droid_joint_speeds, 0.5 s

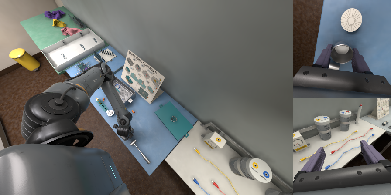R joints -54 8 -19 137 49 -7 165, 276 -325 280, 81 -48 -35, -43 -88 21, 94. L joints 44 50 -120 114 -30 -49 63, 145 227 30, 0 0 -100, 94 33 0, 52. Torso joints 674. Base. Head 57 64. Camera 194 52 927, 24 37 -90, 84 -55 0

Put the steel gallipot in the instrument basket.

[0.00, 0.00, 0.00, 0.01, 0.00, 0.00, -0.01, 0.00, 0.26, 0.35, 0.05, 0.50, -0.44, -0.04, 0.25, 0.55, -0.003, 0.000, 0.000, 0.000, 0.00, 0.00]
